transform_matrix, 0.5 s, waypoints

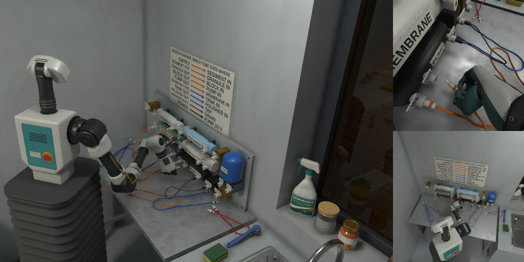R 464 -407 868, 55 0 -83, -61 -68 -41, 0, tips 17 37 106, 19 53 109, 7 45 63, -10 44 56, -22 42 51. Base. Camera -1184 -907 1970, 88 20 -44, 24 -97 5
matrix: 0.567 -0.611 0.553 0.464 -0.735 -0.678 0.004 -0.407 0.372 -0.408 -0.833 0.868; gripper: 0.000; thumb: 0.017 0.037 0.106; index: 0.019 0.053 0.109; middle: 0.007 0.045 0.063; ring: -0.010 0.044 0.056; little: -0.022 0.042 0.051
base: 0.000 0.000 0.000

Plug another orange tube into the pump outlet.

matrix: 0.567 -0.611 0.552 0.464 -0.735 -0.678 0.004 -0.407 0.372 -0.408 -0.834 0.868; thumb: 0.018 0.043 0.104; index: 0.020 0.047 0.105; ring: -0.010 0.044 0.055; little: -0.021 0.041 0.051
